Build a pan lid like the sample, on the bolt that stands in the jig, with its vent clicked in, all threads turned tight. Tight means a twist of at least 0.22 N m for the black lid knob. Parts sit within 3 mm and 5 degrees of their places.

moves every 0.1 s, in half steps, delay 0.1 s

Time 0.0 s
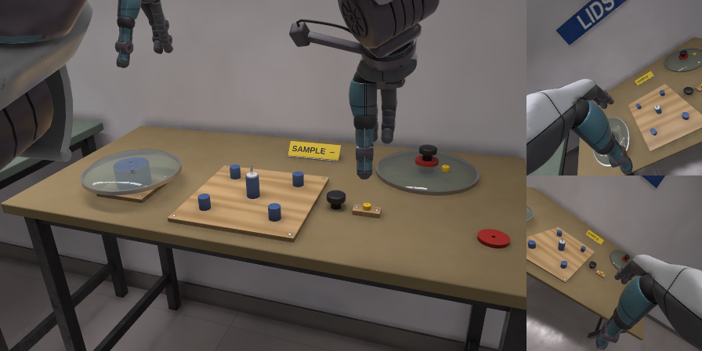C525 R536565414500600500533500594119t521486652i530630654m506630655e517443298 L441535478499600500467500406119t521513652i530370654m506370654e319477484

hold
R492502512497508505500t500503501i500497501m500496500 L493504507495492497500t500497501i500503501m500504500
R477506529494520513500t500507501i500493501m500493500 L483512517487482494500t500493501i500507501m500507500
R456512549493526518500t500510501i500490501m500490500 L468526533482474493500t500490501i500510501m500510500
R440516568492528520500t500511500i500490500m500489500 L454536545480472492500t500489500i500510500m500511500
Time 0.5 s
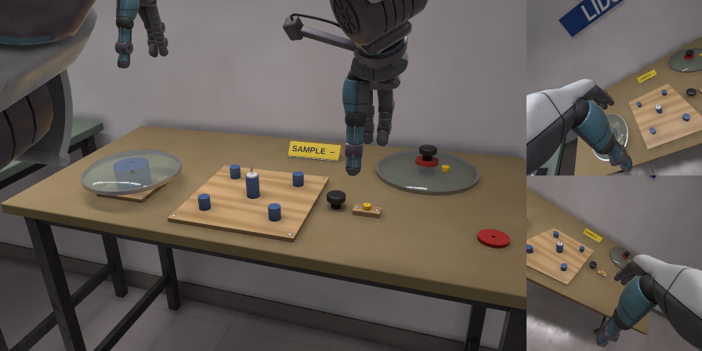C525 R531567419491600497544506589109t521493653i530622655m506623654e521445303 L437538480503600493478494403109t522507653i530378655m506377654e315480484

R431516578492530520500t500510500i500490500m500489500e545514587 L445540551480472492500t500490500i500510500m500511500e435542500
R428516581492530520500t500510500i500490500m500489500e537508601 L441544552480472492500t500490500i500510500m500511500e432540497
R427516579491528518500t500511500i500490500m500489500e527504609 L441544552480470492500t500489500i500510500m500511500e434542494
R427518577492528520500t500511500i500490500m500489500e518500615 L441544552482470491500t500489500i500510500m500511500e433546492
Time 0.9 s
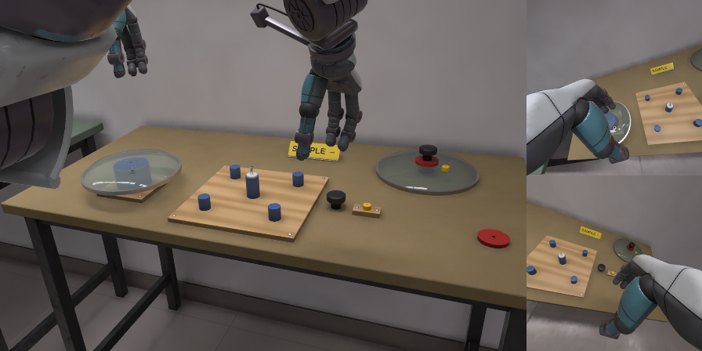C525 R515570435476597493561520577082t521506653i530609655m506609654e529447325 L425547491513597480499480402082t522494653i530391655m506391654e301490484

R429518579494528520500t500512500i500489500m500489500e513502612 L443542552482472491500t500489500i500511500m500511500e435544490
R429518579494528520500t500511500i500489500m500489500e521524602 L443544552482472491500t500489500i500511500m500511500e439542487
R429520577494530520500t500510500i500489500m500489500e521532598 L441546552480472492500t500490500i500511500m500511500e440542485
R431518576494530520500t500508500i500495500m500495500e518538594 L443544552480472492500t500492500i500505500m500505500e442540483
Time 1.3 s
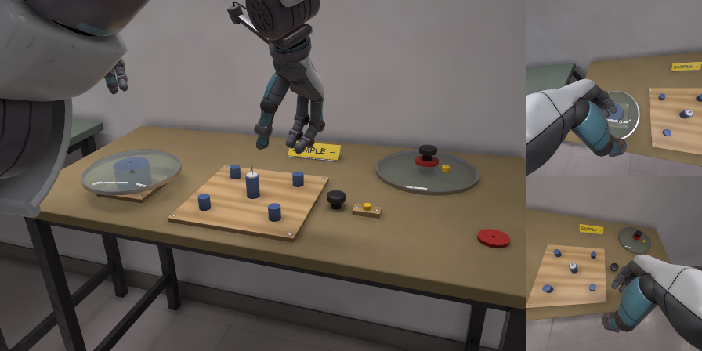C525 R499574452461592494572534560055t521520653i530595655m506595655e532450348 L413556502525592470517465408055t522480653i530405655m506405655e287499481

R429516577492528520500t500502500i500496500m500496500e519546592 L442544550482472491500t500498500i500504500m500504500e446538482
R429518577492528522500t500502500e515548591 L440544550482472491500t500498500e450536481
R429518577494530520500t500502499i500495499e516556586 L441542552482472491500t500498500i500504500e452534481
R429520577494530520500t501512498i500491498m500495499e516564584 L440546550482472491500t500488498i500509498m500505499e455532480
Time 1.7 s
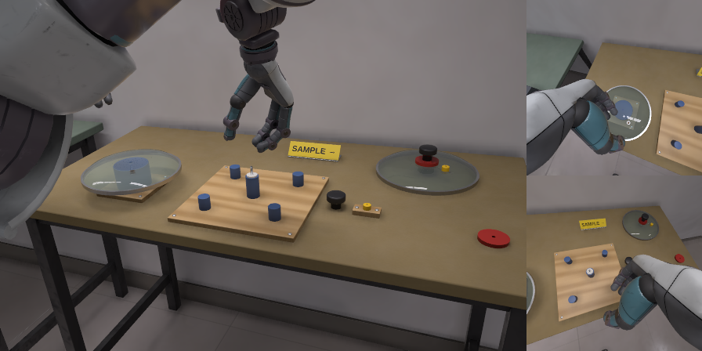C525 R480578470446584499578550538045t522525653i530590654m506591654e534460369 L399567514540584464534450421046t522476653i530410655m506409654e276507477

R431518576494528520500t500499500i500499500m500499500e510564584 L440546550482472491500t500499500i500501500m500501500
R431518574492528522500t500498501i500503501m500501500e500558584 L442544550480472492500i500497500m500499500
R429520575492530522500i500505501e501568579 L442546548480472494500
R429520575494530520500e498576578 L442548548482472493500
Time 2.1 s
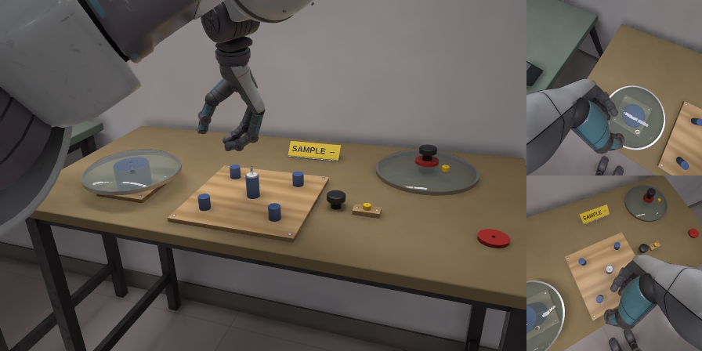C525 R466581485436577505576562520045t522525653i530590655m506591654e535474388 L388575523551577462544438435045t522475653i530409655m506409654e268513472

R429522575494528520500e496578574 L446552547482472491500
R428524573494528520500e486574576 L447554545482470491500
R430530570492530520500e485576570 L453556540482470491500
R433534566492530522500e476564568 L461556532482472491500
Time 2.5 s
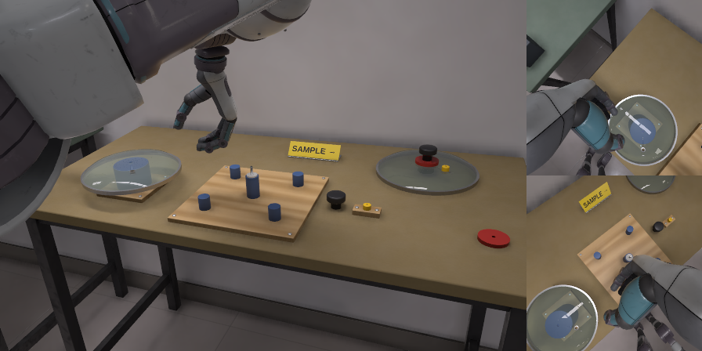C525 R450586501428568515569572500046t522525653i530591655m506591654e532490404 L377586532564568464552427455046t522475653i530409655m506409654e263519469

R445542553494530522500e476550555 L475552521482472491500
R460548536494530520500e485544538 L489548508480472494500
R477544519495524515500 L498536500485476495500
R489538506496516511500 L503526495491484496500
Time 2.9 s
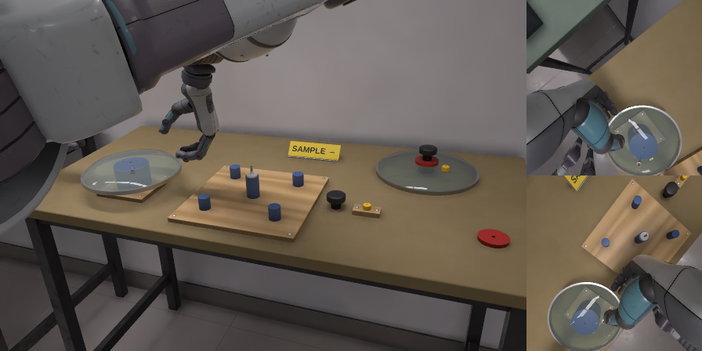C525 R440595510424559527556581482046t522525653i530591655m506591654e527500414 L374596535575559469554419476046t522475653i530409655m506409654e262524468

R496520501499508506500 L504512497495492497500
hold
L500500500
hold
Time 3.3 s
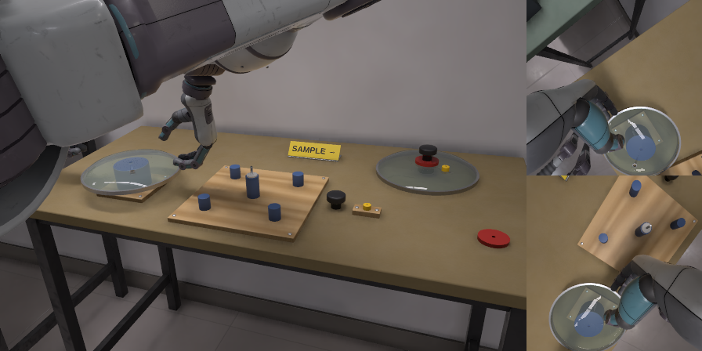C525 R439598510423557529553582480046t522525653i530591655m506591654e528502414 L375598535577557471554418480046t522475653i530409655m506409654e262525468

hold
R500520498 L501518506
R500538498 L502536510
R500552500 L501552508
R500552502 L501554504
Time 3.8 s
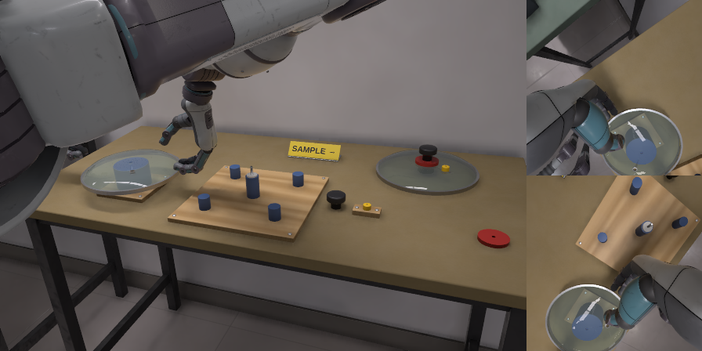C525 R439603510423557529553582480046t522525653i530591655m506591654e527504415 L375603536577557471554418480046t522475653i530409655m506409654e264528469

R500548500e501532506 L502548500
R496538501e501538506 L504538497e507506505
R492526501e501534504 L507526495e507502505
R489516504e497530507 L511514496
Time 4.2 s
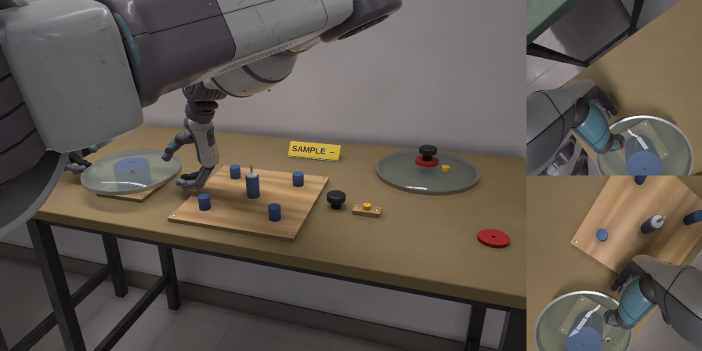C525 R438613511423557529553582480046t522525653i530591655m506591654e527512417 L376613536577557471553418480046t522475653i530409655m506409654e265530470

R483512505e497536507 L517510493
R479502508e499536504 L519502492
R483502507e500536502 L519502492
R489500504e502530500 L513500493
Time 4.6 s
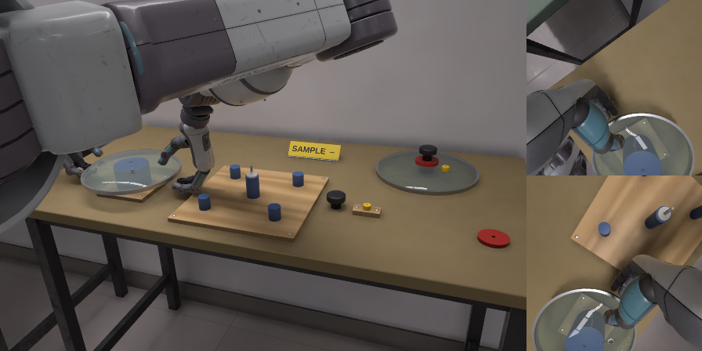C525 R435614511423557529554582480046t522525653i530591655m506591654e527519418 L379614535577557471554418480046t522475653i530409655m506409654e267531471

R494498503e500516500 L507498497
Re500506500
hold
hold
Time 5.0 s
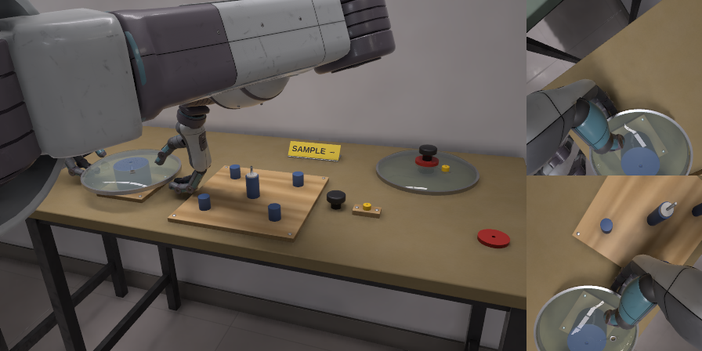C525 R434614512423557529554582480046t522525653i530591655m506591654e527521418 L381614534577557471554418480046t522475653i530409655m506409654e268531472

Rt500503500i500498500m500498500 Lt500498500i500502500m500501500
Rt500507500i500495500m500495500 Lt500495500i500505500m500505500
Ri500495500 Lt500495500
Rt500505500i500495500m500495500 Lt500495500i500505500m500505500
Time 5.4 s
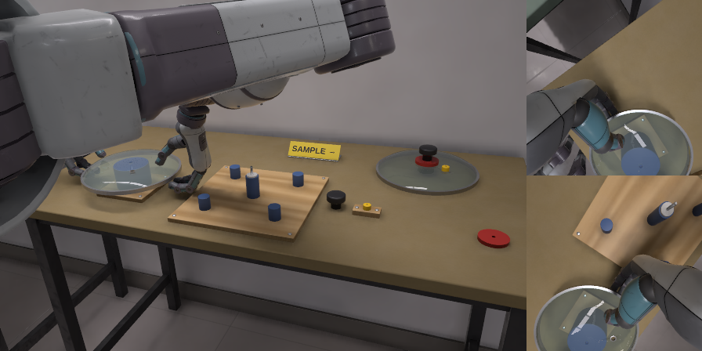C525 R434614512423557529553582480039t522529653i530588655m506588654e527521418 L381614534577557471554418480041t522472653i530411655m506411654e267531472

Rt500504500i500494500m500495500 Lt500496500i500499500m500499500
Rt500500499i500499500m500499500 Lt500496500i500499500
Rt500507498i500496499m500499499 Lt500496500
Rt501514497i500492498m500497499 Lt500496500
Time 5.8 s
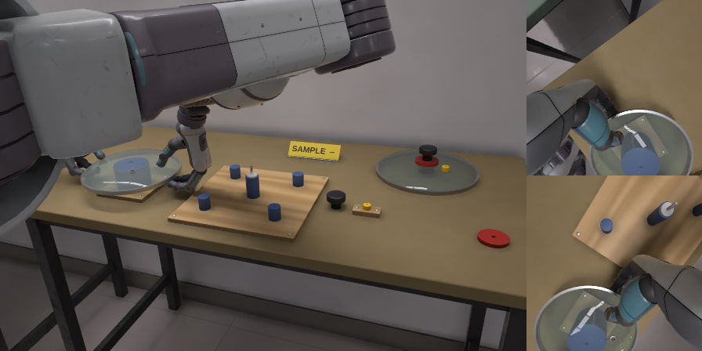C525 R434614512423557529553582480032t522533653i530585655m506586654e527521418 L381614534577557471554418480035t522467653i530411655m506411655e267531472

Rt501517496i500489497m500495498 Lt500499500i500503500m500501500
Ri500489497m500494498 Lt500493498i500507499m500504499
Rt501515497i500487497m500493498 Lt501486496i500511497m500506498
Lt501484495i500512497m500506498
R500496500 L500496500t501485496i500512497m500506498
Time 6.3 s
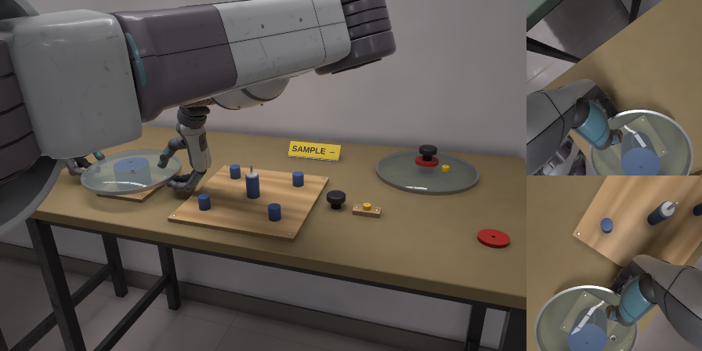C525 R434614512423556529553583480029t521535653i530584655m506585654e527522417 L381614534577557471553418480030t522464652i530414654m506412654e267531472

R498480500 L500482500
R500460500 L500462500t501487497
R506434497 L506434497
R513420493e513460481 L515418493
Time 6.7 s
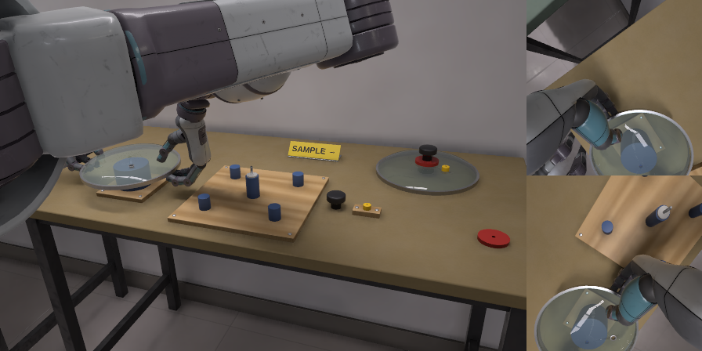C525 R434607512423556529553583480029t521535653i530584655m506585655e528517416 L381607534577556471553417480029t521463652i530414654m506412654e266529471

R534416485500502498500e522460467 L537416489502504502500
R556430475498504498500e533468451 L560430485500506502500
R575454467498506498500e539476440 L582456482500508502500
R585478464500508498500e542490433 L594476480501508504500
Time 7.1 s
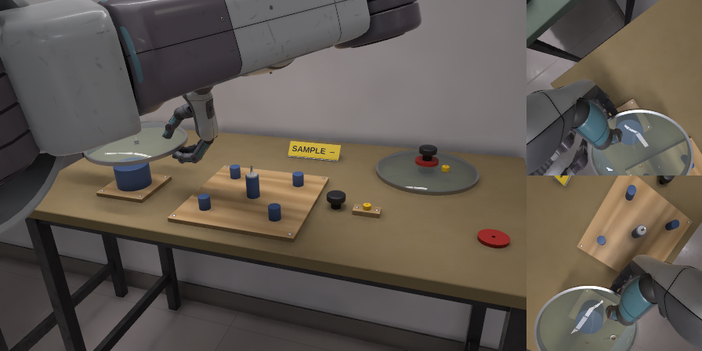C525 R445592508424557532552582478029t521535653i530584655m506585655e535511406 L393592531576556468552417478029t521463652i530414654m506412654e272524475

R588492461500508498500e538480432 L598492479500510502500e573492541
R588496459498508498500e532470433 L598498479500510502500e572494537
R588494459500508498500 L598494479502508502500e578496536
R588502457498510498500 L597502475503508504500e580500534
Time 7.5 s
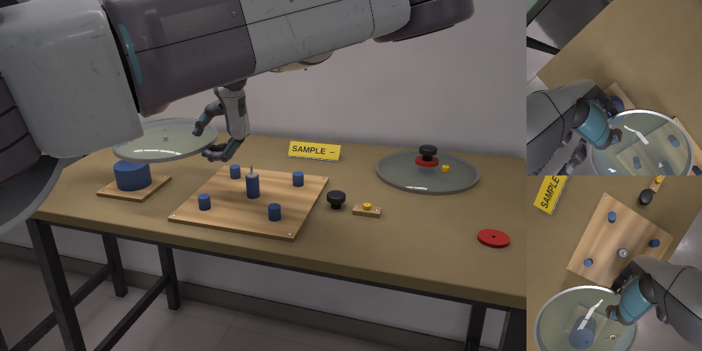C525 R464591500426556537551583475029t521535653i530584655m506585655e544507390 L414591527574557463551418475029t521463652i530414654m506412654e287523483

R588500461498510498500t503514496 L597498477502508502500e581498531
R588500461498508498500 L597498477500508502500e585498529
R588500459499508496500 L597500477500510502500e588498526
R588498459499508496500 L597498477502510502500e588498522
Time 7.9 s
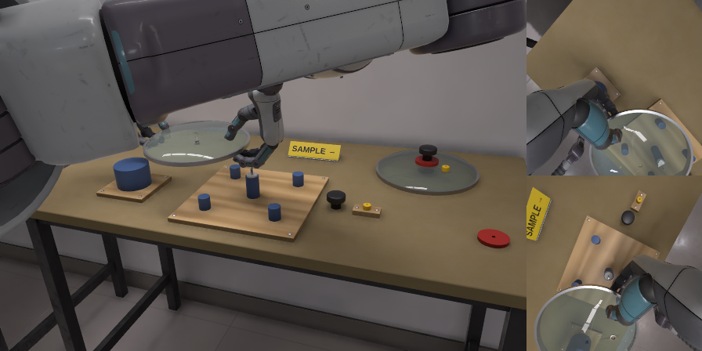C525 R484591492429556542549583472029t522535653i530584655m506585655e550509374 L435591522571556458549417472029t521462652i530414654m506412654e305524490

R588502459498510498500 L597502475502508502500e587502518
R586506461498510498500 L596506478502508502500e592502515
R581522464498508498500 L590522479502506502500e585510510
R571540468497506496500 L578540481502504502500e576518506
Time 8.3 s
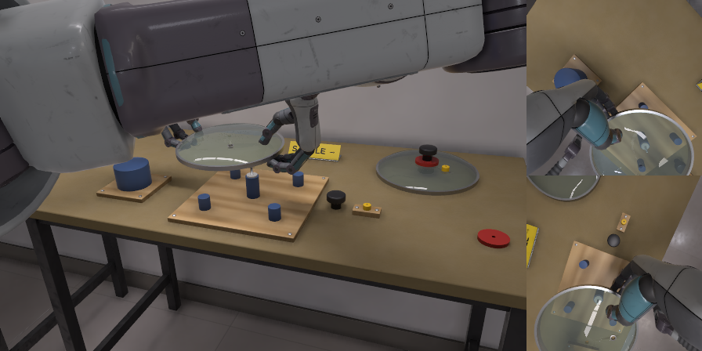C525 R502593484431556546547583468028t522536653i530584655m506585655e554512360 L456593517568557454547418468029t521463652i530414654m506412654e324525493

R547556479 L548556487e551526502
R521556492e499496506 L522558496e524526499
R504548499e497488517 L502548500502500502500t503487496e508522499
R498530500e498494513 L496530501e506512499
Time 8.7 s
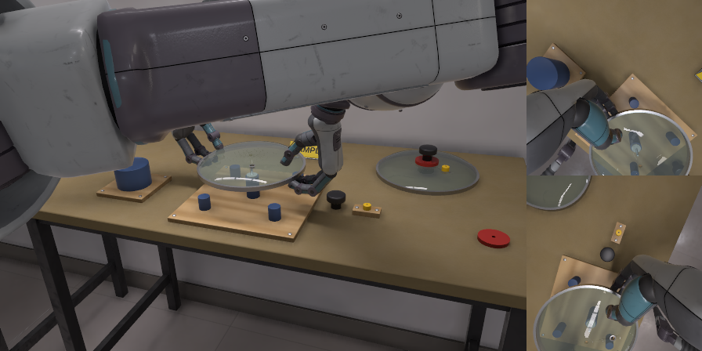C525 R509605482432557547546582468028t522536653i530584655m506585655e554513359 L463605516567557453547418468029t522462652i530414654m506412654e331532493

R500514498e500500508 L498514498e502502500
R502504498e499498504 L500504498e500498500
Re498496502 Le500496500
hold
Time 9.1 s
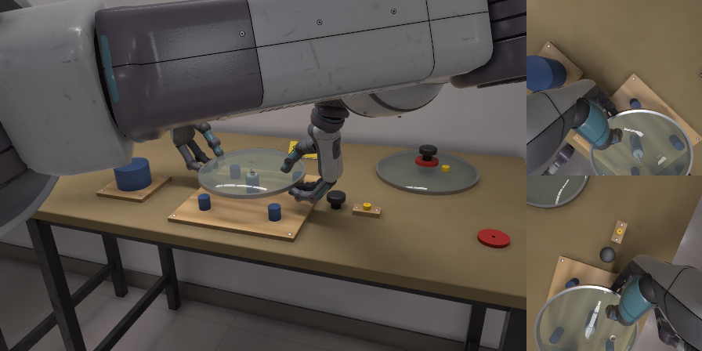C525 R509607481432557547547582468028t522536653i530584655m506585655e554514359 L463607515567557453547418468029t522462652i530414654m506412654e331533493

hold
L498500500503500504500
R500498500497500496500
hold
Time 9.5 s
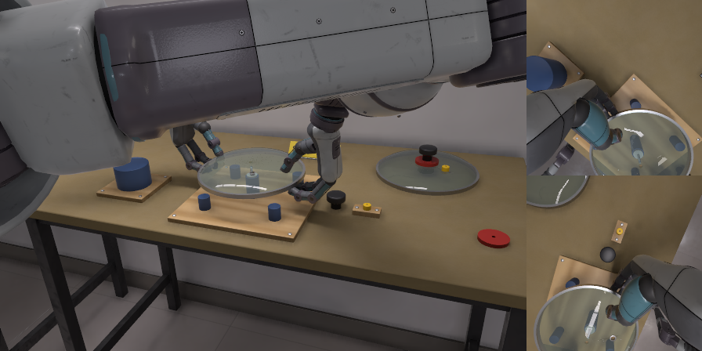C525 R509607482433557547547582467029t522536653i530584655m506585655e554513360 L463607516567557453547418468029t522462652i530414654m506412654e332533493

hold
R500498498
R500500498
R502502498 L500502498
R502504498 L500504498t502488497m500507498
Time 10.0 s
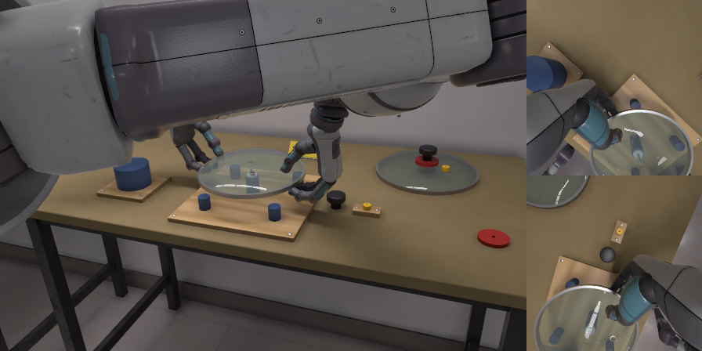C525 R509608481433557547547582467029t522536653i530584655m506585655e554513360 L463608515567557453547418468029t522462652i530414654m506412654e332533493

R502506498t502513497i499487496m501492497 L500506500
R500508498 L500508500
R500510498 L500510500
R500510498 L498510500
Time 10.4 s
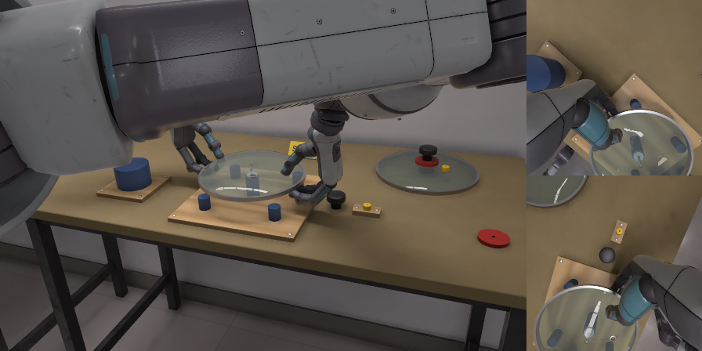C525 R509610481433557547547582467029t522535653i530584655m506585655e554514360 L463610515567557453547418467029t522463652i530414654m506413654e332534493

R500508500 L498508500
R500508500 L500508500
R500510498 L500508500
R500510498 L500510498
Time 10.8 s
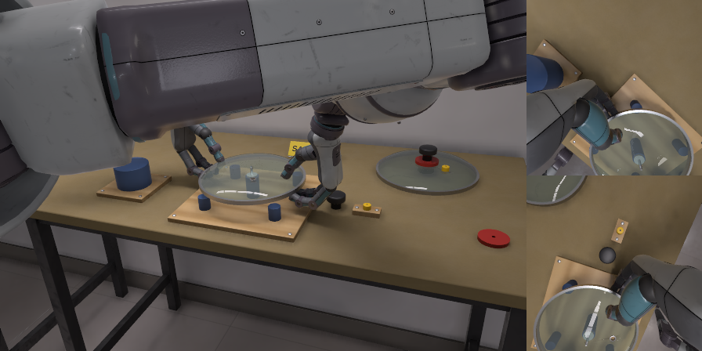C525 R509612481432557547547582467029t522535653i530584655m506585655e554515361 L463612515567557453547418468029t522462652i530414654m506413654e332535493

R500510498e498494511 L500510498
R500508500e498486511 L500508500e502498500
R500506500e496484511 L498506500e502496500
R500502500e498486509 L500502500e502494500
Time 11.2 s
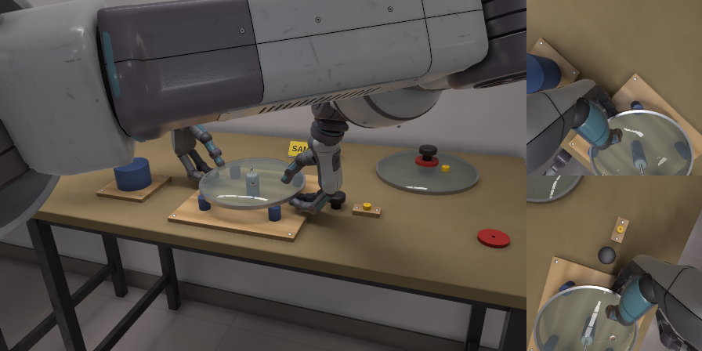C525 R509614481432557547547582467029t522535653i530584655m506585655e554513362 L463614516567557453547418468029t522463652i530414654m506413654e332536493

Re499494504 L500502498e502496500
Le502494500
hold
R500500500500500500500t501510498i500490498m500495498 L500500500500500500500t501491498i499509498m500505499
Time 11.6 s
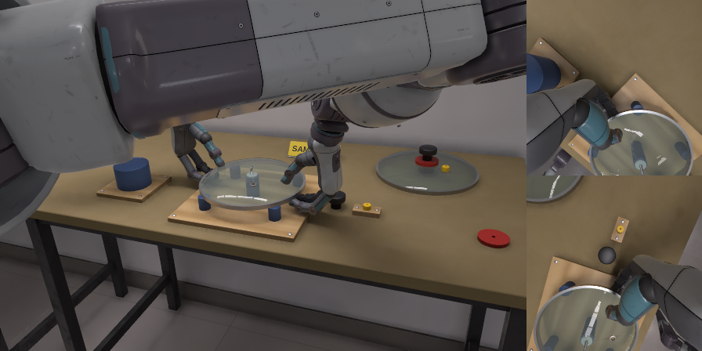C525 R509615481432557547547582467029t522535653i530584655m506585655e554513362 L463614515567557453547418468029t522463652i530414654m506413654e332536493

R500500500t500503499i500497499m500498499 Lt500497499i500503499m500502499
Rt500499500i500501500m500501500 L500500498502500502500t500501500i500499500m500499500
hold
Rt500499500i500501500m500501500 L500500500t500501500i500499500m500499500
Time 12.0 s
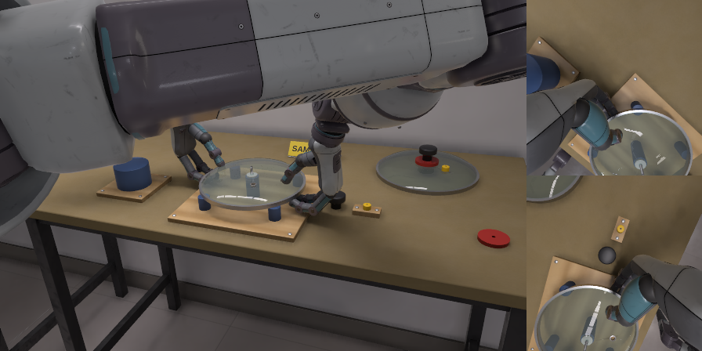C525 R509614481432556547546583468031t522534653i530586655m506586655e554513362 L463614515568557453546418467032t522464652i530412655m506412654e332537493

Rt500499500m500501500 Lt500501500i500499500m500499500
Rt500496500i500502500m500503500 Lt500504500i500497500m500497500
R500500500500500498500t500492501i500505500m500505500 Lt500504500i500497500m500496500
Rt500491501m500504500 Lt500504500m500498500
Rt500495501i500502500m500501500 Lt500502500i500501500m500501500
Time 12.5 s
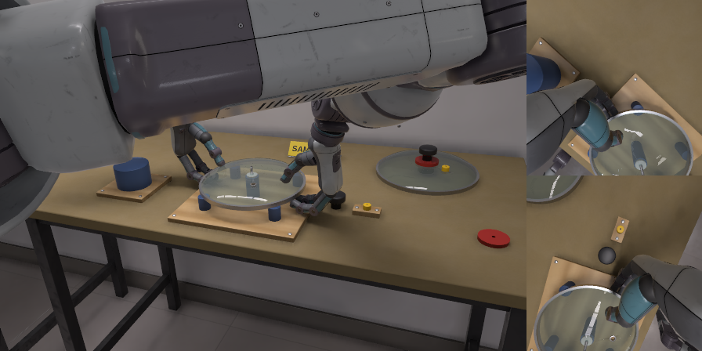C525 R509614481433557547547582468043t522527653i530590655m506591655e554513362 L463615515567557453547418467039t522468652i530409655m506408655e332536493

Rt500499500m500499500 Lt500503501
R507500495 L493500505t500504501
R516500489i500499500 L484498511t500504501
R525498481 L475498517
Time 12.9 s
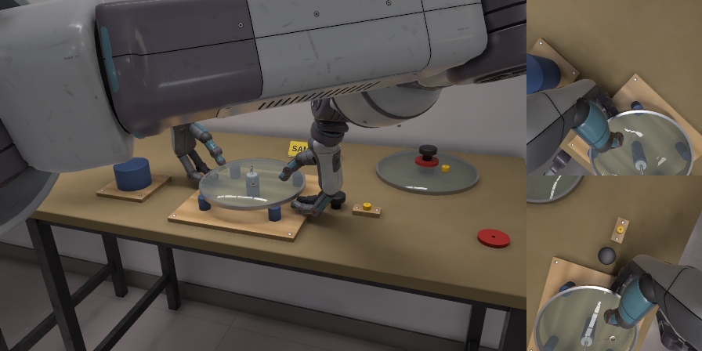C525 R511615480433557547547582467044t522526653i530590655m506590655e554513361 L461614516567557453547418467041t522472653i530411655m506410654e331536493

R530492478 L470492522e478490500
R538472473 L461472528t500501500e472478501
R547450467 L453448533
R559436456 L441438542
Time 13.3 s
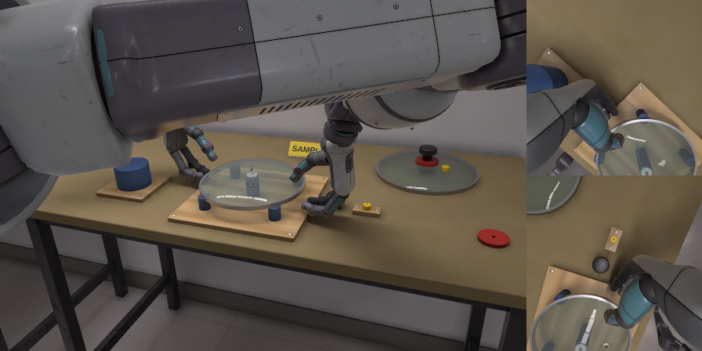C525 R518611475433557547547582467043t522526653i530590655m506590655e555512351 L455610521567557453547418467042t521473653i530411655m506410654e324533493

R568436448 L432438548
R571440446 L427440553e453468497
R572446448 L428446552
R559460458 L443458543
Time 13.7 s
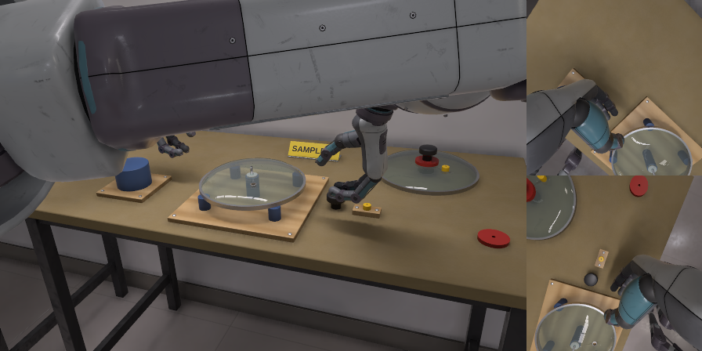C525 R532597465433557547547582468043t522526653i530590655m506590655e556513335 L440597531567557453547418467043t521473653i530411655m506410654e314527492

R541472472 L459474530
R520488488 L479488516
hold
R500500502
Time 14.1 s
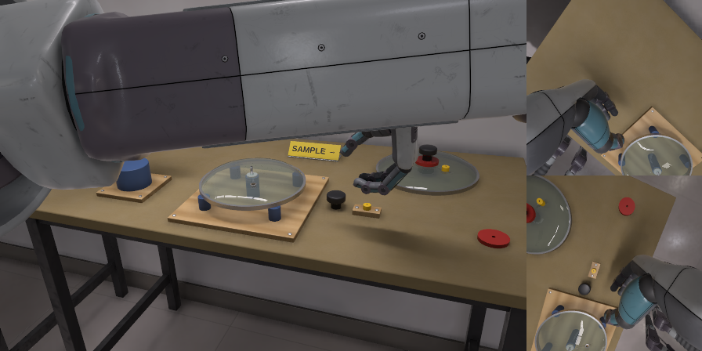C525 R540592459433557547547582468043t522526653i530590655m506590655e556513330 L432592537567557453547418467043t521473653i530411655m506410654e310526491

hold
R500500500
hold
Rt500499500i500502500m499499499
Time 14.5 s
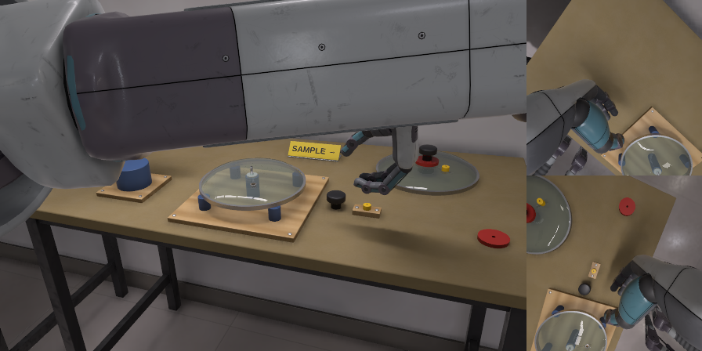C525 R540592460433557547547582468043t522526653i530590655m506590655e556513330 L432592537567557453547418467043t521473653i530411655m506410654e310526491

Rt499491502i498512502m500488493
Rt499477502i495526502m501470472
Rt500467499i493532498m502469455
Rt501470496i494526495m502479451
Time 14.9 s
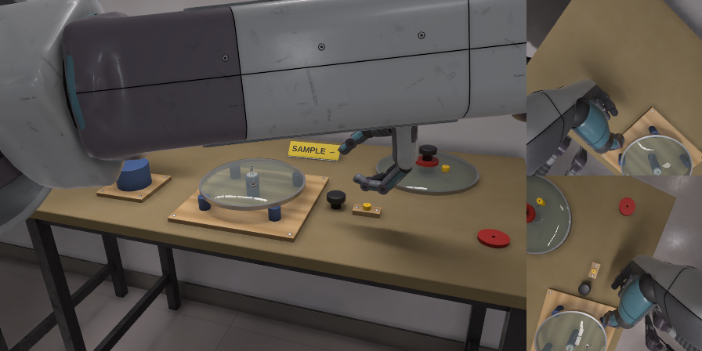C525 R540592460433557547547582467057t521511656i527610658m507567636e556513330 L432592537567557453547418467043t521473653i530411655m506410654e310526491

Rt501481497m501492471
Rm501497488
Rm500500494
hold
